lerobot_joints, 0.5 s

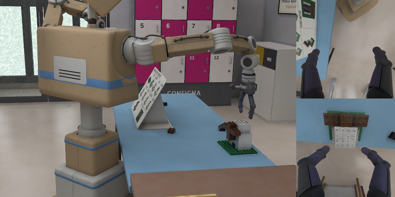R joints 109 54 -126 56 -77 21 45, 411 -566 167, 0 0 -100, 69 72 1, 77, tips 0 -47 146, 0 47 146. L joints 139 35 -116 128 -69 31 150, 308 239 296, 0 0 -100, -86 50 0, 126, tips 0 75 146, 0 -73 147. Torso joints 486. Base. Camera -1145 -1106 629, 80 55 -24, 57 -82 1
{"right_j1.pos": 108.8, "right_j2.pos": 54.0, "right_j3.pos": -125.7, "right_j4.pos": 55.8, "right_j5.pos": -77.2, "right_j6.pos": 20.5, "right_j7.pos": 44.5, "right_grip.pos": 61, "right_thumb_x.pos": 0.0, "right_thumb_y.pos": -47.1, "right_thumb_z.pos": 145.8, "right_index_x.pos": 0.0, "right_index_y.pos": 46.5, "right_index_z.pos": 146.2, "left_j1.pos": 138.7, "left_j2.pos": 34.6, "left_j3.pos": -115.7, "left_j4.pos": 128.0, "left_j5.pos": -69.0, "left_j6.pos": 31.5, "left_j7.pos": 150.4, "left_grip.pos": 100, "left_thumb_x.pos": 0.0, "left_thumb_y.pos": 74.8, "left_thumb_z.pos": 145.8, "left_index_x.pos": 0.0, "left_index_y.pos": -73.3, "left_index_z.pos": 147.1, "t1.pos": 486.3, "forward.pos": 0.0, "left.pos": 0.0, "turn_left.pos": 0.0}

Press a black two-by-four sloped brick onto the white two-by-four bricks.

{"right_j1.pos": 108.9, "right_j2.pos": 53.4, "right_j3.pos": -125.9, "right_j4.pos": 55.3, "right_j5.pos": -77.7, "right_j6.pos": 20.8, "right_j7.pos": 44.4, "right_grip.pos": 62, "right_thumb_x.pos": 0.0, "right_thumb_y.pos": -47.2, "right_thumb_z.pos": 145.6, "right_index_x.pos": 0.0, "right_index_y.pos": 46.8, "right_index_z.pos": 146.2, "left_j1.pos": 138.6, "left_j2.pos": 34.7, "left_j3.pos": -115.8, "left_j4.pos": 127.9, "left_j5.pos": -69.0, "left_j6.pos": 31.4, "left_j7.pos": 150.0, "left_grip.pos": 100, "left_thumb_x.pos": 0.0, "left_thumb_y.pos": 75.3, "left_thumb_z.pos": 145.8, "left_index_x.pos": 0.0, "left_index_y.pos": -73.4, "left_index_z.pos": 147.2, "t1.pos": 486.3, "forward.pos": 3.0, "left.pos": 2.9, "turn_left.pos": 0.4}
